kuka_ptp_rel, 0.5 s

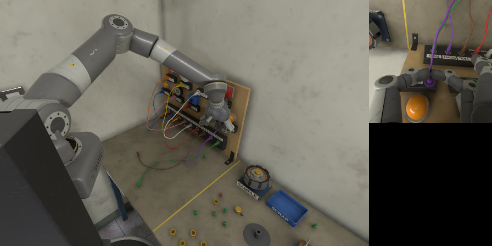R joints 19 68 -61 97 -74 -63 40, 408 -560 212, 25 -22 -94, 74 67 4, 0, tips 0 -13 157, 30 94 176, 0 11 160, -30 95 176. Torso joints 934. Base. Camera -367 -329 798, 82 -6 -58, -7 -100 0

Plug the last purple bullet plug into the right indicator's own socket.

PTP_REL {A1 -3.94, A2 -3.22, A3 -0.99, A4 10.25, A5 3.08, A6 0.84, A7 -8.00}
GRIP(9.8)
SET_thumb({thumb_x 0.0, thumb_y -12.1, thumb_z 4.5})
SET_index({index_x 0.0, index_y 26.3, index_z -15.6})
SET_middle({middle_x 0.0, middle_y 17.5, middle_z 6.5})
SET_ring({ring_x 0.0, ring_y 24.7, ring_z -15.6})
